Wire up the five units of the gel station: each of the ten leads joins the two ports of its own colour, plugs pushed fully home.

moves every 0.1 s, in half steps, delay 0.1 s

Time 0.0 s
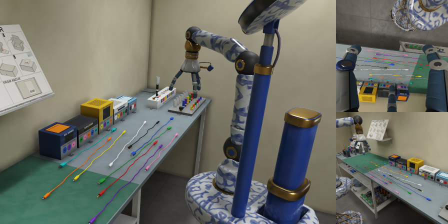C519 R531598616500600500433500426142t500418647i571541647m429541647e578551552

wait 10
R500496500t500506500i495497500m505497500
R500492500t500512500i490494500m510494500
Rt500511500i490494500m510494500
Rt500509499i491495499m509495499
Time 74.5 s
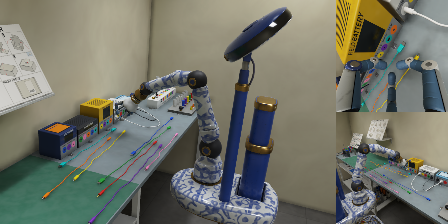C519 R443666691441578521573563473023t500481632i517510632m483510632e542590632

R502510500508494487500
R502516498511492479500
R504518500515490474500
R504520500515488472500
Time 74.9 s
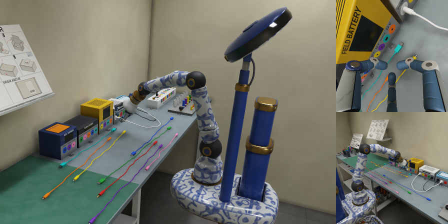C519 R443668691448582523580557479023t500481632i517510632m483510632e539590631

R504520500513488473500
R502520498513488473500
R504520498513488471500
R504520500513488471500
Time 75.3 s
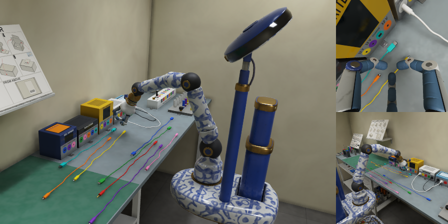C519 R445673691463589528591540493023t500481632i517510632m483510632e533593631

R502520500512488471500
R502520500512488471500
R504520500512488471500
R504520498510488471500
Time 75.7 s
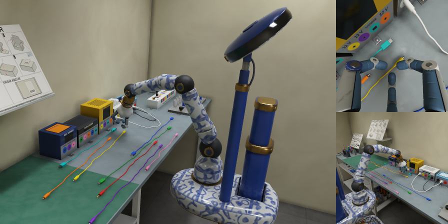C519 R446677691480592534598519505023t500481632i517510632m483510632e526596630

R502522498508488471500
R504522500508488471500
R504522500508488471500
R502518500505488474500
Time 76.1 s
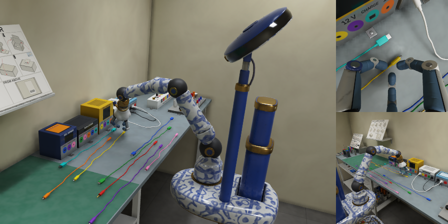C519 R447682691498592539599496515023t500481632i517510632m483510632e518601630

R502514500504492480500
R502510500504494486500
R500506498501496492500
hold
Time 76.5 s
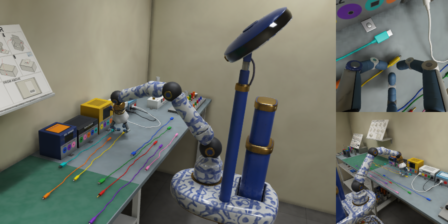C519 R448685691510590542596480521023t500481632i517510632m483510632e512605630

R500502500500500498500
hold
hold
hold
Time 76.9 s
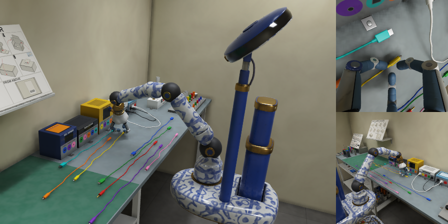C519 R448686691511590543595478522023t500481632i517510632m483510632e511606630

R503506504
R505514509500502500500
R503518508
R502518504500502500500
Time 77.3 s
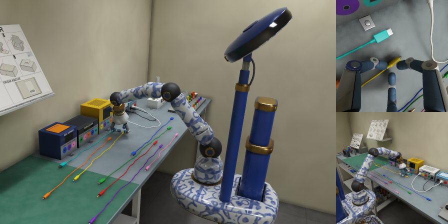C519 R449687692512590542595478521023t500481632i517510632m483510632e511606630

R502514500
R500512500
hold
hold
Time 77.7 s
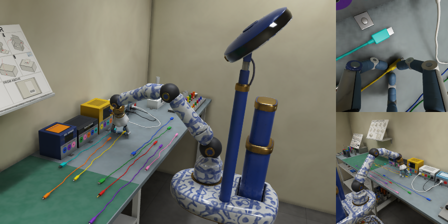C519 R449691692512590542595478520023t500481632i517510632m483510632e510607630

Rt500503501i498499501m501499501
Rt500505501i496498501m503498501
Ri496498500
Rt500505500i495497500m504497500
Rt500504500m505497500
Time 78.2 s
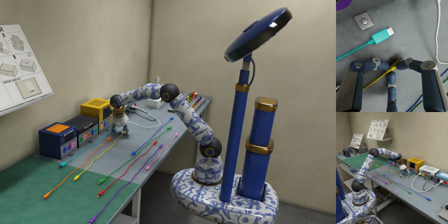C519 R449690693512590543595478520017t500485633i515509633m486508633e510607630

Rt500504500i495497500m505497500
Ri496497500
Rt500500499i496498501m500500499
Rt500502498i499499499m504498497
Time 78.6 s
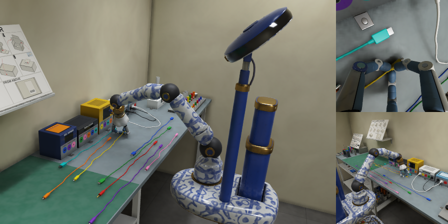C519 R449690692512590543595478520009t500489633i512507632m489506634e510607630

Rt500503498m505497496
hold
R500498500i500500501m504496497
R502490500
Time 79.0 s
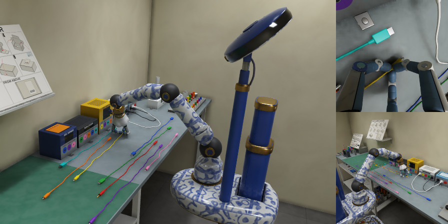C519 R449691692512590543595478520006t500489632i510506630m490506633e510607630

R500484500m503497498
R500482502m502497498
R500480502
R500478500
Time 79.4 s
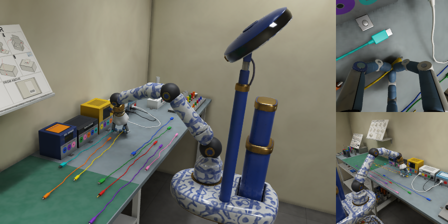C519 R449688692512590542595478520006t500489633i510506631m491506633e510607630

R500478500
R500480500
R502488500
R500496500
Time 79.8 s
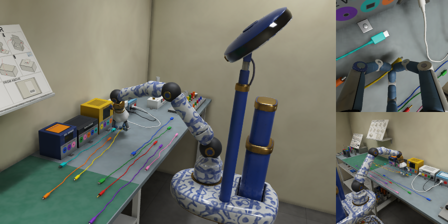C519 R449683692512590542595478520006t500490633i510506631m490505633e512606630

hold
hold
hold
R500488500498488500500i501501501
R502476502498476500500
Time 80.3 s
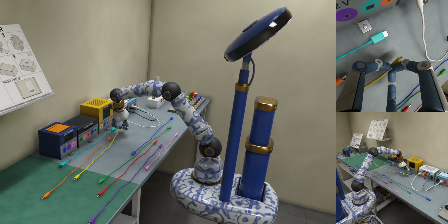C519 R449683692512590542595478520006t500490633i510506631m490505633e512606630

R505470511498466500500
R503472523498458498500
R504476533500456496500
R503480539502454498500t500503497i499499499
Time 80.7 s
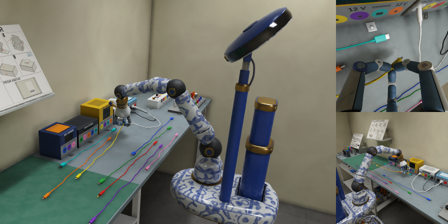C519 R449677695502590542587477544007t500490633i511506632m490505633e518601631

R505486541502454498500m502497498
R505488543504456497500
R503492545506454497500t500503499i498499499m504498498
R505496545508454499500i498499499
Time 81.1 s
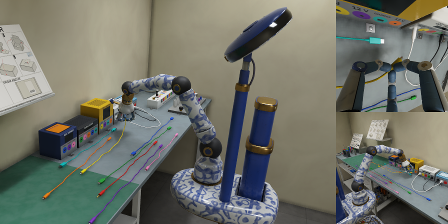C519 R450674704490590543566474570006t500490632i510506631m490505633e524598636

R507498545508456499500
R505498545510456497500
R504500547512456497500
R504502547514456498500
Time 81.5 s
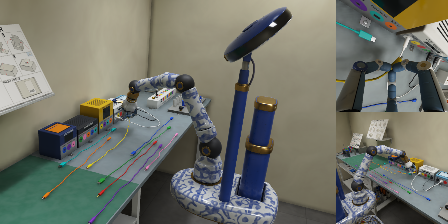C519 R450673713478588543542469585005t500490633i509505630m491506633e528597641

R505504545516456498500e526500535
R505504545518456498500
R505508545518458498500i499499500m504497497
R501516542518460498500t500503498
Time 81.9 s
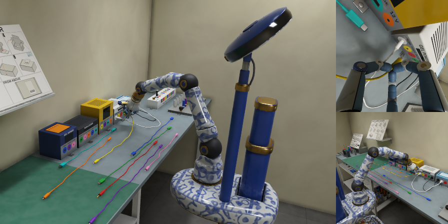C519 R451674724464583543507456590004t500490633i509505630m491506633e534597648

R490524537514470498500
R481528528510480499500i500500501m503497498
R480524518
R485516508
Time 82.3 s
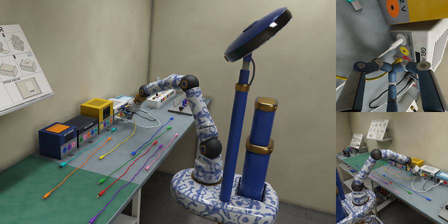C519 R449678732456579542487448584004t500490633i509505630m491506633e535601656

R492510503
hold
hold
hold
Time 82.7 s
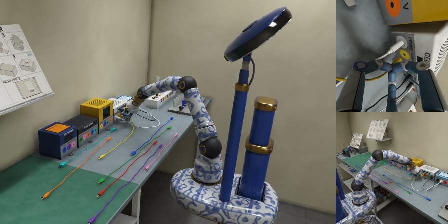C519 R446681734455579542485447583004t500490633i509505631m491506633e533603658

R498500500
hold
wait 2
R498500502503498504500
R498500502505496509500
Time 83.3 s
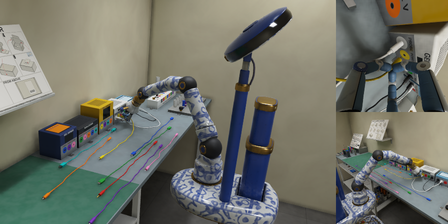C519 R446681734455579542485447583004t500490633i509505631m491506633e533603658

R498500502503498508500
R498502504501498506500
R494502503502498504500
R492500503
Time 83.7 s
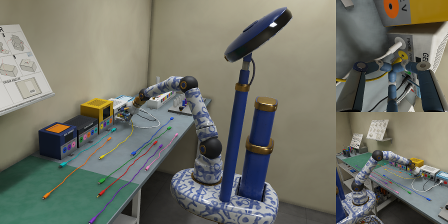C519 R445682734450575543486444582004t500490633i509505631m491506633e534603659

R492500503
R492500503
hold
Ri499500500m504497497
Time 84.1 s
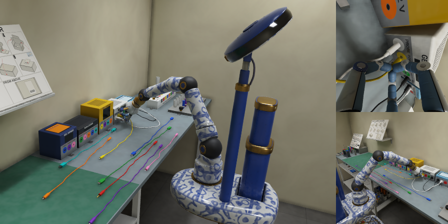C519 R444682735449574543486443581004t500490633i509505631m491506633e534604660

hold
Ri498499499m505497497
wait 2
R494500501
R490500503
hold
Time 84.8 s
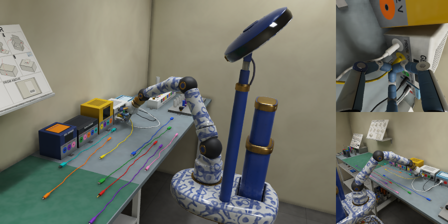C519 R443681735449574543486443581004t500490633i508504630m491506633e533604660

hold
R488502503t500506496i497499498m507495494
R481502504t500513491i489494491m516490486
R479500506t500520484i481489481m525486475
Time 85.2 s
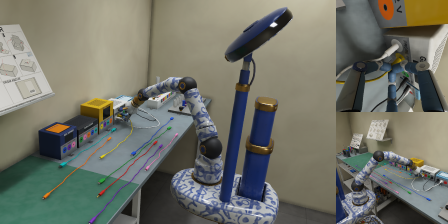C519 R443682735449575543486443581004t500489633i507504630m491505633e533604660

R479500506t500523480i480488478m528484469
hold
R481498506i482489479
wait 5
R492498501t500521483i484491483m525485474
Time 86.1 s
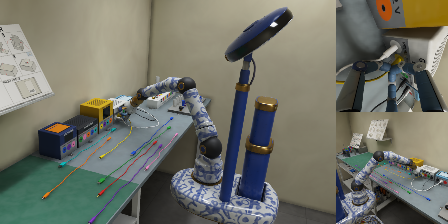C519 R442682736450575543486444581000t500490632i503502628m491506632e532605660

R500498498t500520485i486491485m524485476
R500500498t500514489i490494491m519488483
R500500500t500504496i500500499m507495494
Rt500496499i508504503m498500499
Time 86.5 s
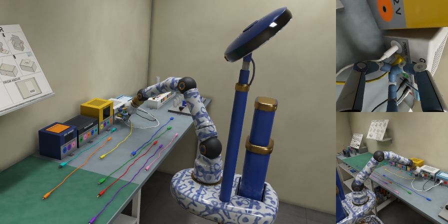C519 R442682735449574543486443581000t500491633i503503628m491506633e532604660

Rt500495500i509504504m496501500
Rt500495500
R500500498t500496501
Rt500496501
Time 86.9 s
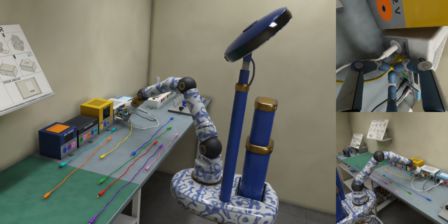C519 R442682736449574543486443581010t500487632i511506632m489507632e532604660

Rt500496501i501501500m499501500
R502500498t500496501
R506500497t500495501i502502500m498501500
R508500497
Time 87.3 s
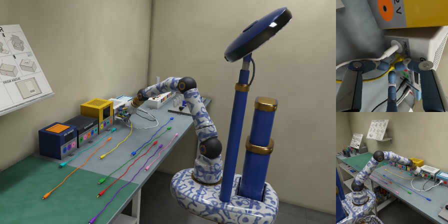C519 R443682735449574543486443581015t500484632i513507632m487508633e533604660

R507496495t500495501i503502500m497501500
R505482491t500495501i503502500m497502500
R504468482500498498500
R501460458499490492500
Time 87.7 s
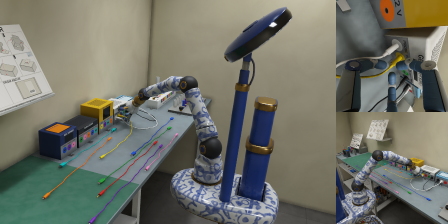C519 R444679734449574543486443581023t500478633i516509632m484509633e534603658

R496460433498482486500
R495472411496472479500t500502499
R493484392495466475500t500503499
R489492386493462475500
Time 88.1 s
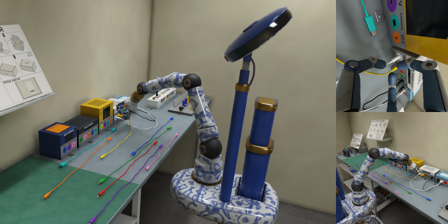C519 R443672717452581534466448578025t500478633i517510633m483510633e537598652

R490498384491460477500t500502500
R490500384490460481500
R490500384490460483500e501498492
R492500384490458483500e498500496
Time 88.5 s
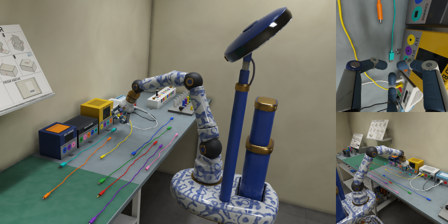C519 R441672691458590515437459566023t500480633i517510633m483510633e538595647

R492500384490458485500e493500495
R490500382488458486500e490502497
R490500384487458488500e486506500
R490500384487458492500
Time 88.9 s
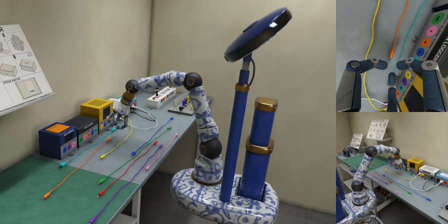C519 R439672664467594497415472545023t500480633i517510633m483510633e537595645

R490500384485456494500
R490502384482456496500
R489506386484458498500
R491520388484458500500
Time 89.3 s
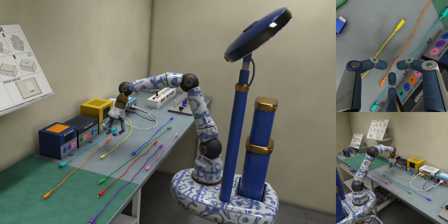C519 R438672641474594479405478521023t500480633i517510633m483510633e534597646

R492538400482458502500
R492548431486470502500
R497548461492482501500
R500538482496492502500
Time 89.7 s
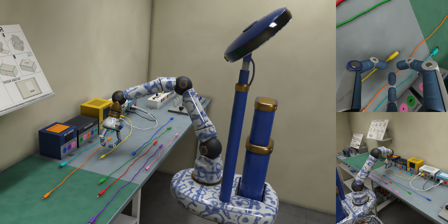C519 R436681619482591462403478494023t500480633i517510633m483510633e526602648

R500526496
R500512502
R500506502
hold
